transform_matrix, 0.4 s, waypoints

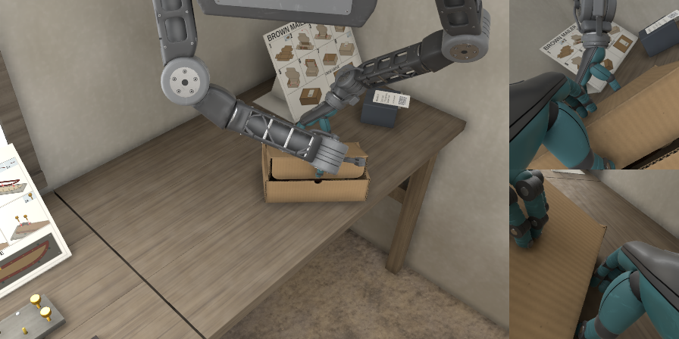R 227 -74 55, -31 -7 -95, -14 99 -3, 52, tips 15 13 125, 21 80 126, 4 80 125, -12 81 122. L 98 -93 112, 32 9 -94, -92 -21 -34, 70, tips 15 -5 124, 21 -90 125, 4 -91 125, -12 -87 122. Base. Camera -967 -103 966, 75 13 -65, 17 -98 1
right matrix: -0.941 -0.141 -0.308 0.227 -0.126 0.990 -0.070 -0.074 0.314 -0.028 -0.949 0.055; gripper: 0.052; thumb: 0.015 0.013 0.125; index: 0.021 0.080 0.126; middle: 0.004 0.080 0.125; ring: -0.012 0.081 0.122
left matrix: 0.227 -0.918 0.324 0.098 -0.974 -0.209 0.090 -0.093 -0.015 -0.336 -0.942 0.112; gripper: 0.070; thumb: 0.015 -0.005 0.124; index: 0.021 -0.090 0.125; middle: 0.004 -0.091 0.125; ring: -0.012 -0.087 0.122
base: 0.000 0.000 0.000

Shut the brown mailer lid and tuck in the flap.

right matrix: -0.942 -0.145 -0.304 0.227 -0.131 0.989 -0.064 -0.074 0.310 -0.020 -0.950 0.055; thumb: 0.015 0.013 0.124; index: 0.022 0.080 0.126; ring: -0.013 0.081 0.122
left matrix: 0.227 -0.919 0.321 0.097 -0.974 -0.209 0.090 -0.093 -0.015 -0.333 -0.943 0.109; gripper: 0.056; thumb: 0.016 -0.012 0.124; index: 0.021 -0.086 0.125; middle: 0.004 -0.089 0.125; ring: -0.012 -0.086 0.122
